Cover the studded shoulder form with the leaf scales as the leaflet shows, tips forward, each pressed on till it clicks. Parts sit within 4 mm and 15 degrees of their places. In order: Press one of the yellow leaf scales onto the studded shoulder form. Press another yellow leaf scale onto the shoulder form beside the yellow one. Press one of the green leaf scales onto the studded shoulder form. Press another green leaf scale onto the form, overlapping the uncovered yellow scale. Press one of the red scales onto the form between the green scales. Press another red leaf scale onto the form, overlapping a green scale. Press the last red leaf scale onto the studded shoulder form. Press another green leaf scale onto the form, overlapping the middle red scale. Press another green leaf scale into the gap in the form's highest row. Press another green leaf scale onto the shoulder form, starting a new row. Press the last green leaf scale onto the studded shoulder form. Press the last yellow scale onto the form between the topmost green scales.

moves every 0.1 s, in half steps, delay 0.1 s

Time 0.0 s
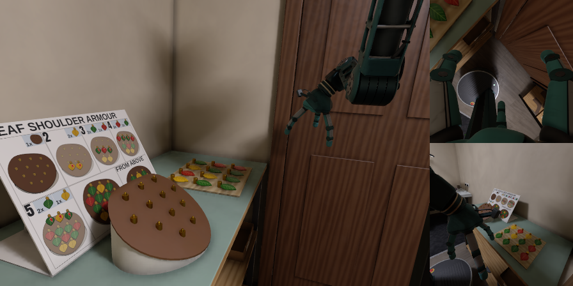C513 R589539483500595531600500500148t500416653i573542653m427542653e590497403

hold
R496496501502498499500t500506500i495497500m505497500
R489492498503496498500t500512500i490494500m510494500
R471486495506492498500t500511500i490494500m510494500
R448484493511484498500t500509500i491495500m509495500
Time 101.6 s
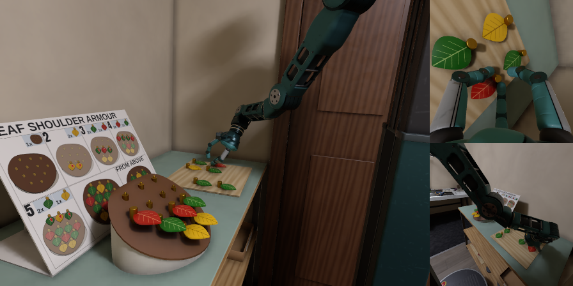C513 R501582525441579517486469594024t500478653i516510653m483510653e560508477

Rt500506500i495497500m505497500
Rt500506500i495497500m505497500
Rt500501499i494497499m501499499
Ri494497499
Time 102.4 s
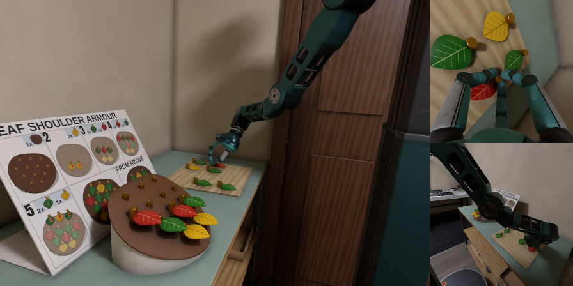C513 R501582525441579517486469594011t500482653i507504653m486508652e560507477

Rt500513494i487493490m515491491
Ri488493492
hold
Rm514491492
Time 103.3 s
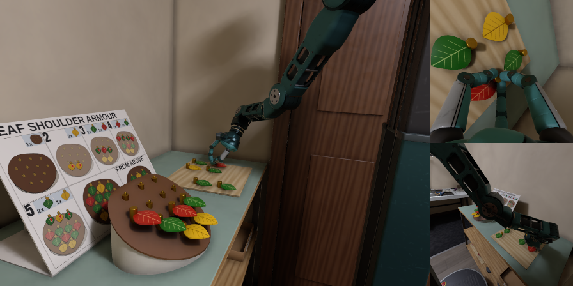C513 R501580525441579517486469594008t500484652i505503651m487507652e561508476

R493448469501500502500t500514493i487492491m516489490
R488446440t500515492i486492490m517489489
R482448418501500502500t500516492i485491489m518488488
R478454401499502503500m518488488
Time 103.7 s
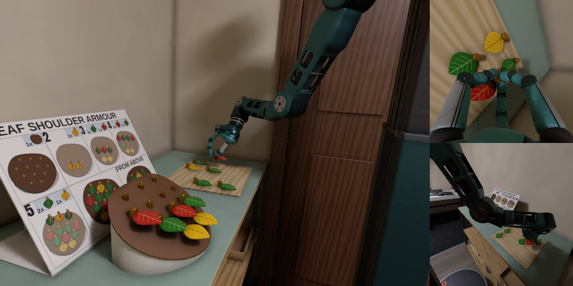C513 R499569514441579517486469594007t500484652i505503651m487507651e564515464

R476460395m518488489
R476466392499500503500m518488489
R478468391499500503500m518488489
R478472391499500503500m518488488
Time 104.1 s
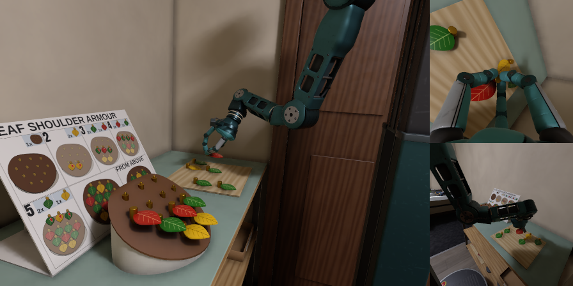C513 R494562493440578518488468594007t500484652i505503651m487507652e569521449

R475474391499500503500i486491490m518487488
R474474389499500503500m518487488
R475474391499500503500m518487488
R478478391499500503500m518487488
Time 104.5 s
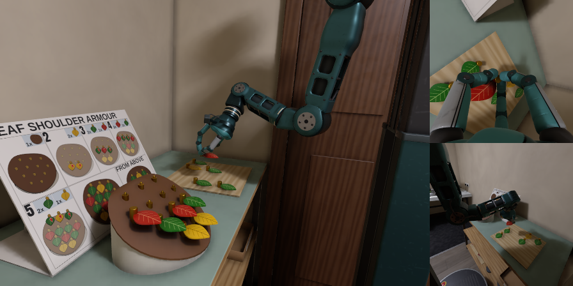C513 R489556467439577519489468594007t500484652i505503651m487507652e574523438

R477480389m518487488
R475480391499500503500m518487488
R475480391m518487488
R477484389499500503500m517487488
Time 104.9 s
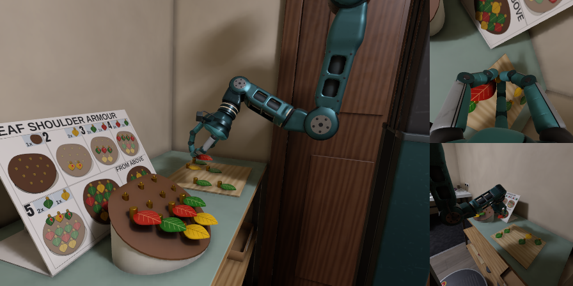C513 R484552445438576520490467594007t500484652i505503651m487507652e577524433

R477486389m517487488
R476488388498500504500m517486488
R475490391m517486488
R478496398499498503500t499516491m517486488
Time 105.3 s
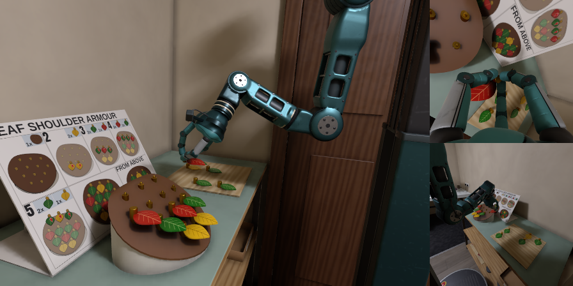C513 R479549422437575520491468594007t500484652i505503651m488507651e576524431

R480502409m517486488
R485514430t499516491i487492491m517486488
R489522452498500501500i487492491m517486488
R495524475t499516492i487492491m517486488
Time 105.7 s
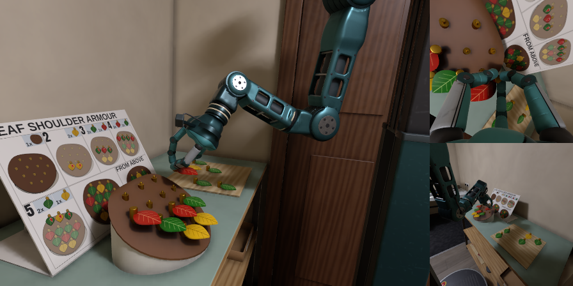C513 R476552409436574520491467594007t500484652i505503651m488507651e572523429

R499520491t499516492i487492491m517486488
R502512499t499516492i487492491m517486488
R500504500t499516491i487492491m517486488
Rt499516491i487492491m517485488
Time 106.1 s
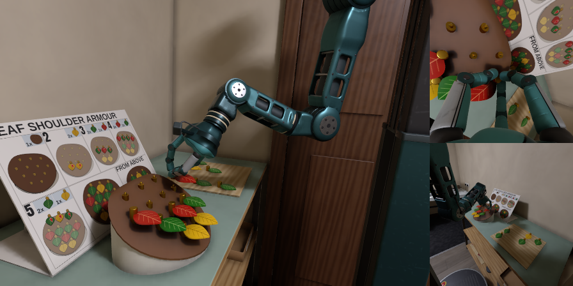C513 R476555408436574519491468594007t500484652i505503651m488507651e573523429

Rt499516491i487492491m517485488
Rt499516491i487492491m517485488
Rt499516491i487492491m517485488
Rt499516491i487492491m517485488
Rt499516492m517485488
R500502500t499516492m517485488
R498510501501502497500t499516492m517485488
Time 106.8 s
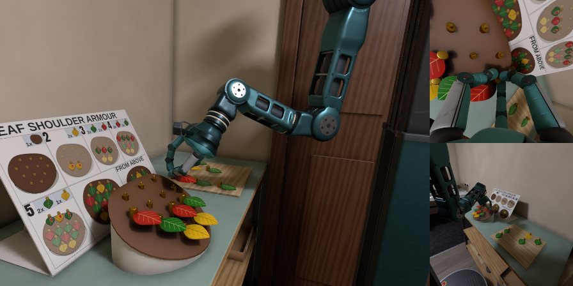C513 R476555408436574519491468594007t500484652i505503651m488507651e573523429

R497520502501502494500i488492492m517485488
R498522501t499517491i488492492m517485488
R500518500t499517491i488492492m517485488
R500516500t499517491i488492492m517485488
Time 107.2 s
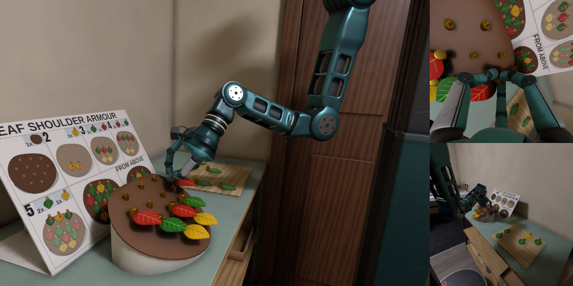C513 R475559408438576520491467594007t500484652i505503651m488507651e572523429

R500514500t499517491i488492492m517484488
R503518501t499517491i488492492m517484488
R503524501t499517491i488492492m517484488
R503530501t499516492i488492492m517484488
